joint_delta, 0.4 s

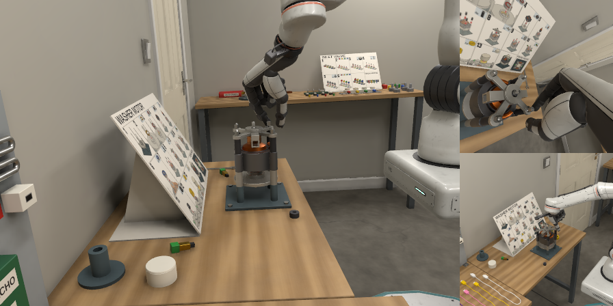R joints -14 -2 122 -69 75 55, 500 -45 995, -23 -24 -94, 71 -71 1, 7, tips 22 47 176, 22 88 178, 9 62 105, -14 57 94, -30 55 85. Torso joints 470. Base. Camera 598 872 1165, 2 -96 -27, -100 0 -6

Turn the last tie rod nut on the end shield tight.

R495544451502512493499t500500500i499498500m500500500l501500500 B500500500
